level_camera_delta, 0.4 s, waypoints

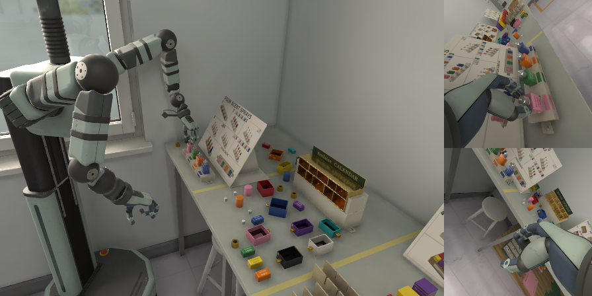R -231 608 705, 0 100 -1, 82 1 57, 48, tips 13 9 105, 20 69 105, 6 70 105, -8 33 55. L -141 624 1287, -1 100 -1, -75 0 66, 27, tips 13 -20 105, 20 -60 105, 5 -59 105, -9 -34 55. Base. Camera 708, 1 46 89, 100 -2 0

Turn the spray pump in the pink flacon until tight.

R500500500500500500501t500500500i500499500m500500500r500500500 L500499500501418500501t500500500i500500500m500500500r500500500 B500500500
